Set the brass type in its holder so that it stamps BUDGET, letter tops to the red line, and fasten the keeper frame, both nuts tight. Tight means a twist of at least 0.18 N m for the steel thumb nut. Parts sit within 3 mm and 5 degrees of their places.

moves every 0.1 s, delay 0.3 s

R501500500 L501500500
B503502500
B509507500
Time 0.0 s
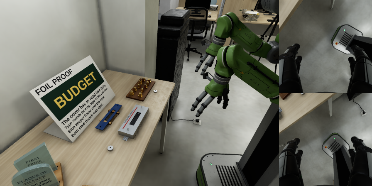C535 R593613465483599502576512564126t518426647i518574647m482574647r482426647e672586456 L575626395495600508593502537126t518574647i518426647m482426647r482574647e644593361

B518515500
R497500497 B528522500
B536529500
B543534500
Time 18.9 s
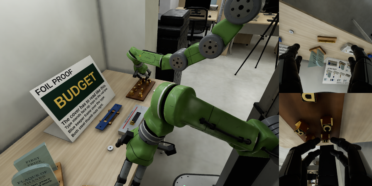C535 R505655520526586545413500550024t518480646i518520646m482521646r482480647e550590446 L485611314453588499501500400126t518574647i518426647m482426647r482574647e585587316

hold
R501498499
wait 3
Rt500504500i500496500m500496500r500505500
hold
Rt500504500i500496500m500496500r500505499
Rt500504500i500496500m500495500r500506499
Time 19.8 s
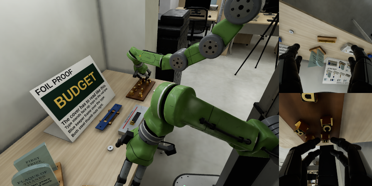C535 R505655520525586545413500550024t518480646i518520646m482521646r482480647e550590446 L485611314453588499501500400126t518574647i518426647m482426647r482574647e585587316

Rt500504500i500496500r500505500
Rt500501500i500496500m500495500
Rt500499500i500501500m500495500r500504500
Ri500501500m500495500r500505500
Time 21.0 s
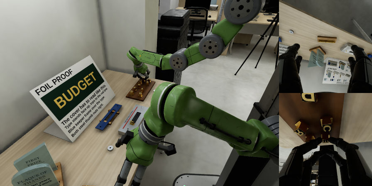C535 R505655520525586545413500550015t518485646i518516647m482507647r482493647e550590446 L485611314453588499501500400126t518574647i518426647m482426647r482574647e585587316

R501496499t500527484i500462476m500461471r500538471
R501490499
R501483499r500538472
R501477499t500525486
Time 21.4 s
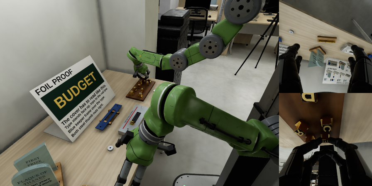C535 R505655520526586545413500550009t518487645i518513646m482505646r482495646e550590446 L485611314453588499501500400126t518574647i518426647m482426647r482574647e585587316

R500476491
R498478478500499500500
R496485461
R493490445501498499500
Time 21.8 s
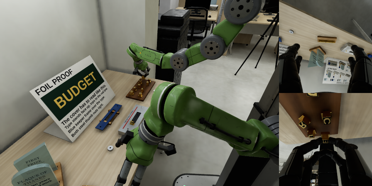C535 R505649520525586545413500549009t518488645i518513646m482505646r482495646e551590445 L485611314453588499501500400126t518574647i518426647m482426647r482574647e585587316

R492495436
R492498433500498499500
R492499434
R492500435499499500500
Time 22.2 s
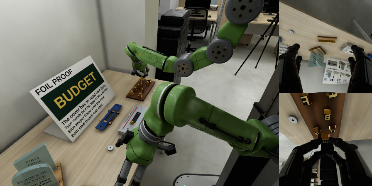C535 R503643505524586546412499547009t518488645i518513646m482505646r482495646e554593437 L485611314453588499501500400126t518574647i518426647m482426647r482574647e585587316

R491500435499498500500
R492500434
R492500434500499500500
R492500434500498500500
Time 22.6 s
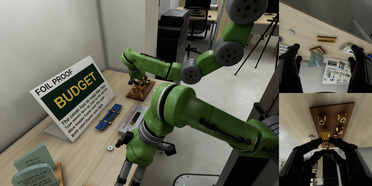C535 R499642478523585547411499545009t518488645i518513646m482505646r482495646e558596425 L485611314453588499501500400126t518574647i518426647m482426647r482574647e585587316

R491500434
R492500434499498499500
R492501434
R492502434499498500500e486487477 Le499501500
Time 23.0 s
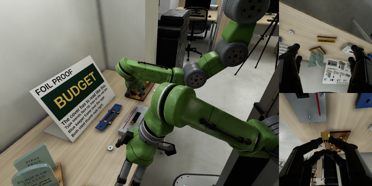C535 R495642450521585548409499542009t518488645i518513646m482505646r482495646e559596416 L485611314453588499501500400126t518574647i518426647m482426647r482574647e585587316

R493504443
R495506460499499500500
R498507478
hold
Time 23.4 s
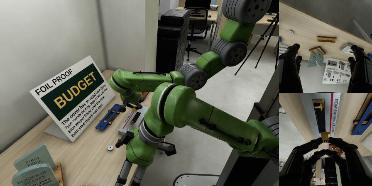C535 R491643419520585548408499539009t518488645i518513646m482505646r482495646e554593407 L485611314453588499501500400126t518574647i518426647m482426647r482574647e585587316

hold
hold
R501499500
hold
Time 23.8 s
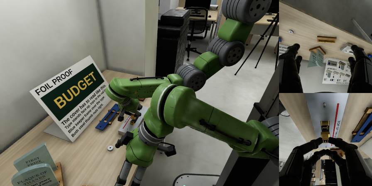C535 R490645411520585548408500539009t518488645i518513646m482505646r482495646e551591403 L485612314453588499501500400126t518574647i518426647m482426647r482574647e585587316

hold
R501500500
hold
hold
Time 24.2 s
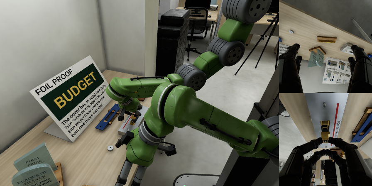C535 R490645411520586548408500539009t518488645i518513646m482505646r482495646e551591403 L485611314453588499501500400126t518574647i518426647m482426647r482574647e585587316

hold
R501502501500499501500
R502505502501499502500
R502509501
R501512501
